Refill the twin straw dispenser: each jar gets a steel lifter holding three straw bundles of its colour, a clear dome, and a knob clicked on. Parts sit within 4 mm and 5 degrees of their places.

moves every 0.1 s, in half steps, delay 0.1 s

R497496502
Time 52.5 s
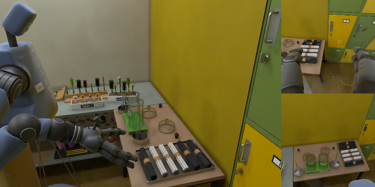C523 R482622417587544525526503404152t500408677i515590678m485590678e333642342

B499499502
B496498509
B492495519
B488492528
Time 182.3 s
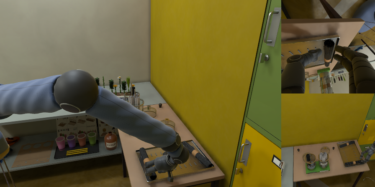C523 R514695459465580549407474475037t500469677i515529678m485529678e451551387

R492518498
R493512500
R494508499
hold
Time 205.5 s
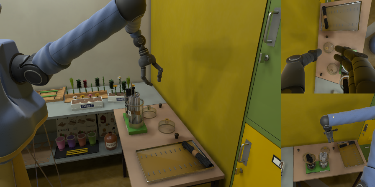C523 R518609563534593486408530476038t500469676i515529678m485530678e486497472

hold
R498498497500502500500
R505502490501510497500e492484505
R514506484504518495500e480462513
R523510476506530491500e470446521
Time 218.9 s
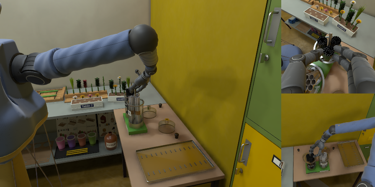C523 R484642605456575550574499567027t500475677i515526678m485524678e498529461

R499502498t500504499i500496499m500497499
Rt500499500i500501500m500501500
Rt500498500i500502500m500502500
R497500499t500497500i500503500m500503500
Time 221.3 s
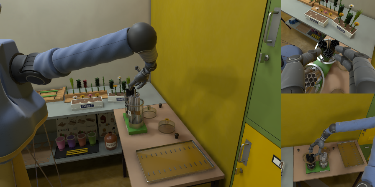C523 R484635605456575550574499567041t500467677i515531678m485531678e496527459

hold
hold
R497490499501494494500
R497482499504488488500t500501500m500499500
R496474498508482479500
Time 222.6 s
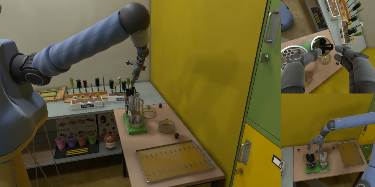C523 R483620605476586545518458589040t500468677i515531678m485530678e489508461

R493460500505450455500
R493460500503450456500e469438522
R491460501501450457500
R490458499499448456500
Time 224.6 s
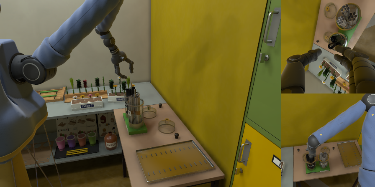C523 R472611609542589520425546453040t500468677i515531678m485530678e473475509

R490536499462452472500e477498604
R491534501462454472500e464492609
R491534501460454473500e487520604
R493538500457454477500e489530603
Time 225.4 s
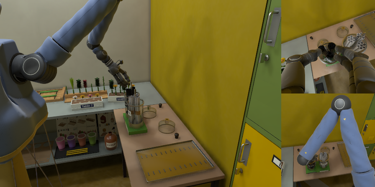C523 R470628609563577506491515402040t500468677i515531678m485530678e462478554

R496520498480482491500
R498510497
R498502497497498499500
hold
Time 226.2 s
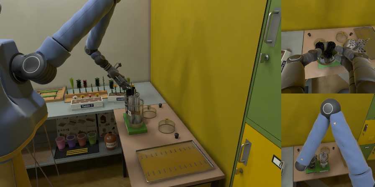C523 R470633609568573504505500400040t500468677i515531678m485530678e457481566

R496518498
R496522498
R496524498
R496522498e518532514
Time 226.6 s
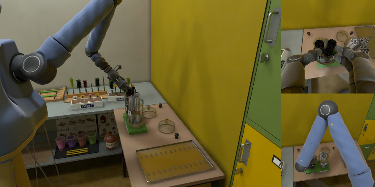C523 R470637610568573504505500400040t500468677i515531678m485530678e457484570

R499518498e528536504
R499514498e534536498
R497508499e531532497
R496500498e521522496
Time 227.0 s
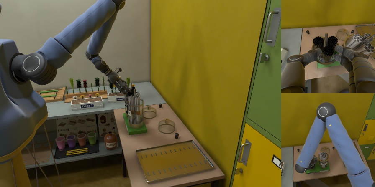C523 R470642610568573503505500400040t500468677i515531678m485530678e460490572

Re512512497
hold
Rt500505500i500495500m500496500
Rt500506500i500489500m500490500
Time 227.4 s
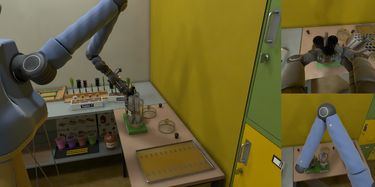C523 R470643610568573504505500400039t500468677i515531678m485530678e462492572

Rt500506500i500494500m500494500
Rt500501500i500499500m500495500
Rt500505498i500496498m500499499
Rt500511496i500490497m500494498
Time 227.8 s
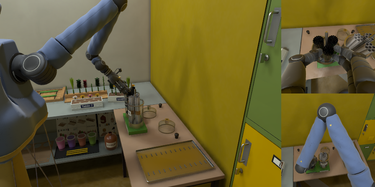C523 R470643610568573504505500400030t500472677i515526679m485523678e462492572

Rt500517494i500486495m500490496
Rt500518494i500484495m500488496
Rt500517494
R498494497
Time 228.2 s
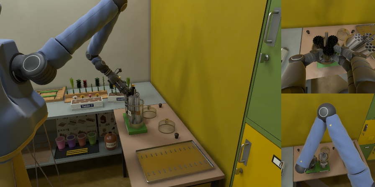C523 R470643610568573504505500400027t500474676i515526678m485522677e462492572

R498488497
R497476499
R497464499
R497448499
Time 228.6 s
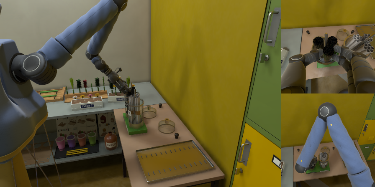C523 R470641609568573504505500400027t500474676i515526678m485522677e462490570

R498438497501500502500
R496436498
R498440497499500503500
R497448499
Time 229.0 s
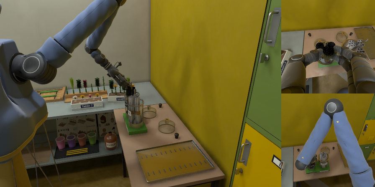C523 R470630609567574504505501400027t500474676i515526678m485522677e463483560

R498460501
R498476501500500500500
hold
hold
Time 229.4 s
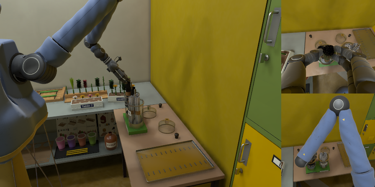C523 R470622610566575504506500400027t500474676i515526678m485522677e463479553

hold
R496502498500498500500
R494512499500494500500
R496526500499492498500
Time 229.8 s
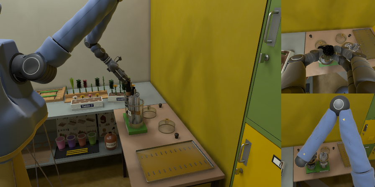C523 R470622610566575504506500400027t500474676i515526678m485522677e463479553

R496538500499494498500
R496548500500494500500
R496554500
R496554498500496500500
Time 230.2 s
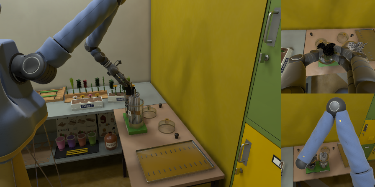C523 R469630610566575507511499401027t500474676i515526678m485522677e464483559

R496548498
R496536498
R496526498
R498514497501500502500
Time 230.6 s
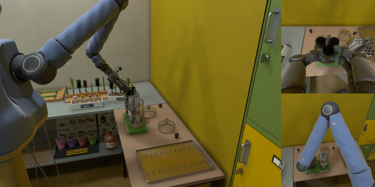C523 R469641610566575508513499401027t500474676i515526678m485522677e464490567

R498506497t500512496i500488497m500492498
R498500497t500504499i500496499m500497499
Rt500499500i500501500m500501500
Rt500498500i500502500m500502500
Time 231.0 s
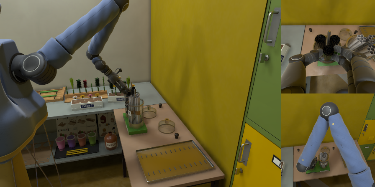C523 R469643610566575508513500401028t500474676i515526678m485522677e465492568

R500500500t500497500i500503500m500504500
Rt500497500i500503500m500504500
hold
R496496498m500503500
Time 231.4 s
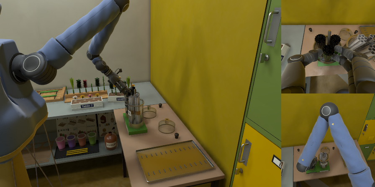C523 R469644610566575508513500401034t500470677i515529678m485525677e465492568

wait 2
Rm500502501
R496496498
R496494498m500502501
R498492497
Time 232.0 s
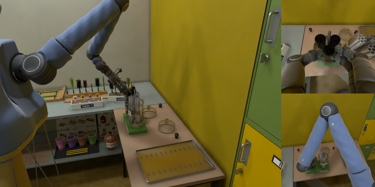C523 R469643610566575508513499401037t500469677i515530679m485527677e465492568

R499490498
R499486498m500501500
R496480498m500501500
R496472498
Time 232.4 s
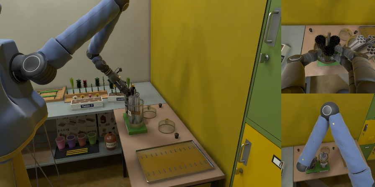C523 R469642610566575508513500401037t500469677i515530679m485528678e465491567

R497466499m500501500
R497468499
R498474497
R498484497
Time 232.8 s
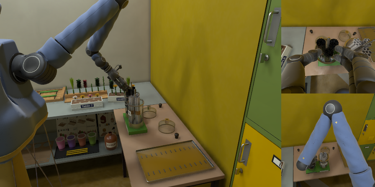C523 R469636610566575508513500401038t500469677i515530679m485529678e465487562

hold
R497496499
hold
hold
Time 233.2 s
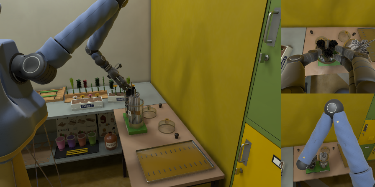C523 R469634610566575508513500401038t500469677i515530679m485530678e465486561

hold
R499482498498498501500
R503466501498494504500t500498500i500501500m500502500
R511450503495490508500
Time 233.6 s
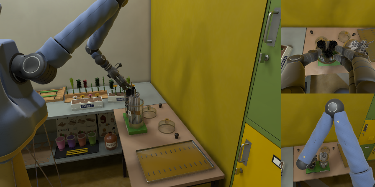C523 R469632611565576508514499401038t500469677i515530679m485530678e465486560

R520444506494486509500t500498500
R538444516493482511500e550502391
R554454526490478514500e552512390
R568480531489476516500e560536399
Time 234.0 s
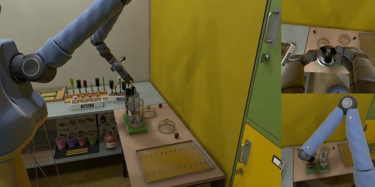C523 R476622613558581511525495403041t500467677i515531679m485531678e473483540

R575508534491474515500e567560418
R576540535492472514500
R573562535492472514500
R568582531494472513500
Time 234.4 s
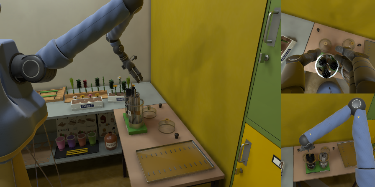C523 R491626621545588515544492410042t500467677i515531679m485531678e485492524

R559590527495470515500
R550596521497470514500
R544602518497470514500
R535604514498472513500
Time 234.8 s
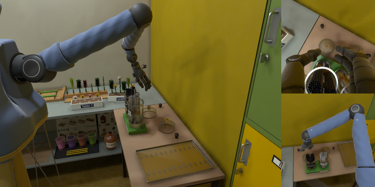C523 R504646627532593518562494422042t500467677i515531679m485531678e495509519

R528604511498474513500
R520594506499478510500
R514580503500482507500
R506560501501486506500
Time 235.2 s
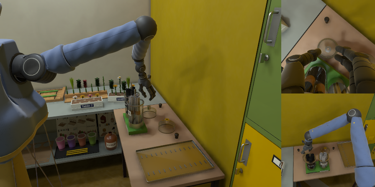C523 R510667629520596521575498434042t500467677i515531679m485531678e501524520

R502542499502490503500
R499520498
hold
R496498498
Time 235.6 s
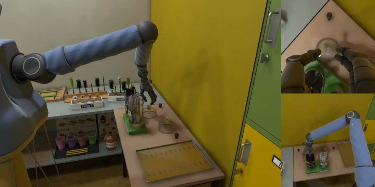C523 R511675630517596522579500438042t500467677i515531679m485531678e502529521

hold
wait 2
R498502497
R498510497
R498518497
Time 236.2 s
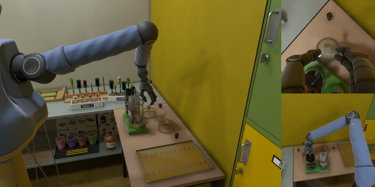C523 R511676630517596522579500438042t500467677i515531679m485531678e502530521

R497522499
R497524499500500500500
R498526497
R498524497
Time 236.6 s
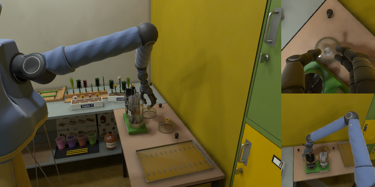C523 R510681630517596522579500438042t500467677i515531679m485531678e503532524

R499518498e504522507
R499512498
R498506497
R496500498
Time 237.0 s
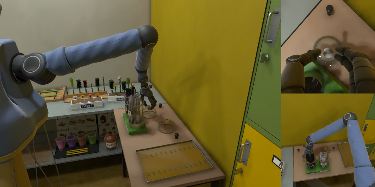C523 R511686630517596522579500438042t500467677i515531679m485531678e503535525

R496498498
hold
Rt500504500i500495500m500496500
Rt500512500i500487499m500488500
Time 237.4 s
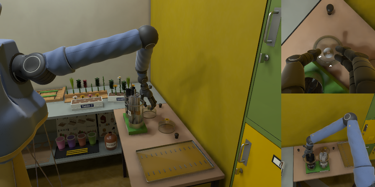C523 R510687630517596522579500438042t500467677i515531679m485531678e503535525

Rt500512500m500488500
Rt500503499i500497499m500498499
Rt500508497i500495498m500495498
Rt500516493i500488495m500490496
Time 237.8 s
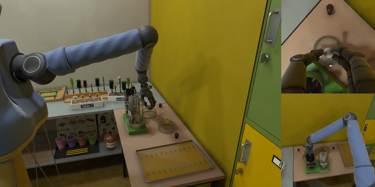C523 R510687630517596522579500438026t500475677i515523678m485523678e503535525

Rt500520492i500484494m500485495
Ri500484494
Rt500519492i500483494m500485495
hold
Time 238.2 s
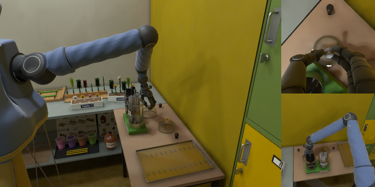C523 R510687630517596522579500438021t500478675i515521677m485521677e503535525

hold
R499486498
R499470498
R497446499
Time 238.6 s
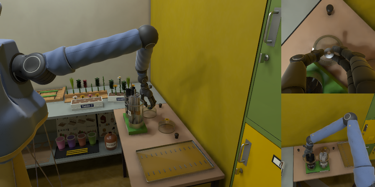C523 R511685630517596522579500438020t500478675i515521677m485520677e503535525

R497426499
R497408499
R497396499
R497382499
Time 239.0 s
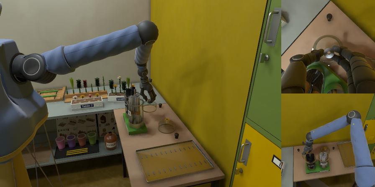C523 R510670630517596523579501438020t500478675i515521677m485520677e502529519

R499372498e485448469
R498368497e483448473
R498368497
R493368497
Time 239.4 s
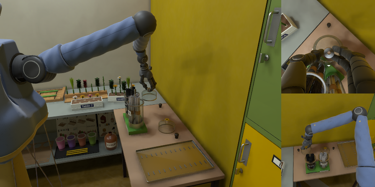C523 R511644629517596523579501438020t500478675i515521677m485520677e499518511

R487370494497498499500
R477372489
R465378482498498501500
R450390472498496501500
